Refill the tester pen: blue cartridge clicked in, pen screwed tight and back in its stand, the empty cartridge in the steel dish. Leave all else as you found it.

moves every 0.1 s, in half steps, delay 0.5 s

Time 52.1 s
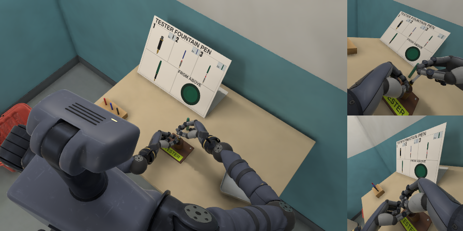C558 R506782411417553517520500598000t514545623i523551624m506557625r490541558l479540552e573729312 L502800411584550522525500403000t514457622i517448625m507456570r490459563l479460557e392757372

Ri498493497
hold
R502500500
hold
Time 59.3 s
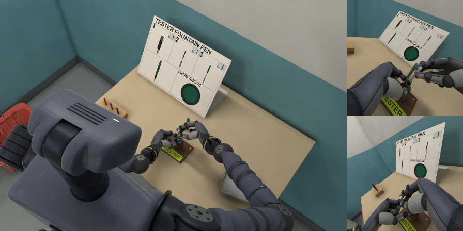C558 R507784411417553517520500598000t514539624i524554625m506554626r490541557l478540552e571732310 L504800412584549522525500403000t517465624i517444625m507455563r490457556l478458551e393758370

Re506490506
hold
hold
R517504489498494492500 Lt502487496i502513495
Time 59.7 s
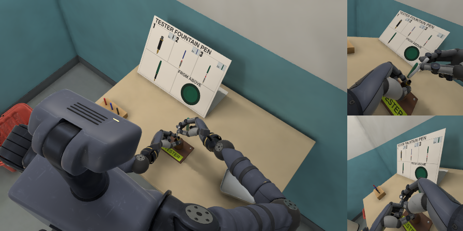C558 R507778412417553517520499598000t515539624i525554625m507553625r490542556l478541551e574726312 L504801412584550522525500403000t516465624i516444625m507455562r490457556l478458551e393758370

R532510474497490480500 L496498498t501496499i501504499
R546514459496486470500 L482488495t500501500i500499500
R555516449496482462500e536422498 L464480492500500502500
R557516443497480456500e534412504 L446472501497500512500t500502500i500499500
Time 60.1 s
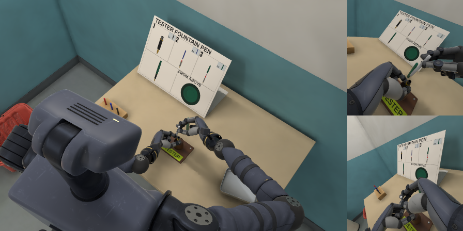C558 R506776412417553517520500598000t515539624i525554625m507553625r490542556l478541551e576724313 L504801412584550522525500403001t516465624i516444625m507454562r490457556l478458550e393758370

R557516441499480456500e528416502 L437472514495502524500t500507500i499492500m500500502r500501502l500500502
R553518447498484460500e519454477 L434478526493504526500t500505500i499492500m500503505r500502506l500501503
R549516455498488462500e511496455 L436484534495504524500m500502508r500501505l501502506
R547518457500490462500e507510448 L434486540495502522500t499501500m499501508r500501503l501501503
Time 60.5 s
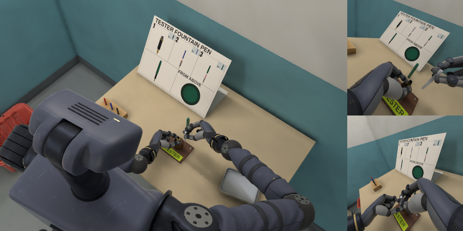C558 R515780405426567509512499599000t515539624i525554625m507553625r490542556l478541551e580717312 L502799411584550521525500403001t516465624i516443625m507454562r490457556l478458550e392758370

R551522451501492456500e505512446 L425488548495502522500r500502504l501502504
R555524449501494450500 L415488557495502522500m500500504l501502503
R557526449501496448500 L410488563495504522500m500500502
R555528451503496448500 L412488565497504522500m500500502r500500502l500500502e446430537
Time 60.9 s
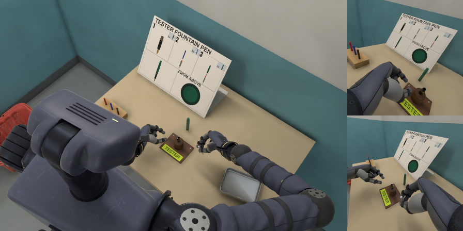C558 R529784391453588500497499600000t515539624i525554625m507553625r490542556l478541551e587702307 L486794416574565517523500403009t516471624i515436625m507457567r490459560l478459554e377750378

R555530453503498448500 L412490565497502522500e452430533
R555530455503500448500 L414490565495502522500r500499501e456432526
R550528459503502450500 L414490565495502520500r500499501e461434520
R544524462505504456500 L412490565497502520500e467436516
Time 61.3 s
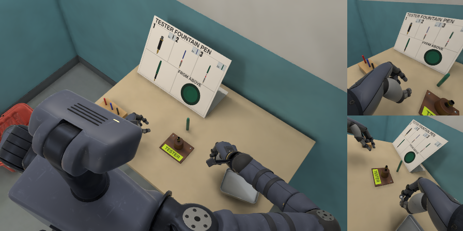C558 R543790380487599499493500600000t515539624i525554625m507553625r490542556l478541551e587705295 L467792427562577513521500402010t515471624i515435625m506457573r490461564l479462558e365737386

R534520468504502464500 L416492559497502522500
R523514475502500472500 L423492554497502520500
R513508487501500484500 L437492542497502516500
L454494531497502512500
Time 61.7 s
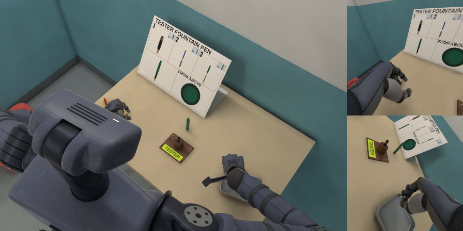C558 R555796372521598501492500600000t515539624i525554625m507553625r490542556l478541551e586708289 L450790440551585510519500402011t515471624i515435625m506457574r490460565l478461559e357726391

L475498517500500508500
hold
hold
hold
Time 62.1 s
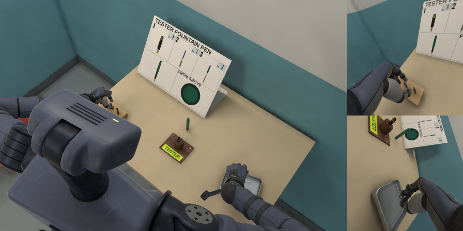C558 R562799365544590503494500600000t515539624i525554625m507553625r490542556l478541551e585711286 L432789452538592507518500402011t515471624i515435625m506457574r490460566l478461559e351714393

hold
R502510500t503517493m499493496r499501499 L504510500
R504522500t502515495i497492497m499494497 L508522502
R504534500t502513495i497493497 L512532503
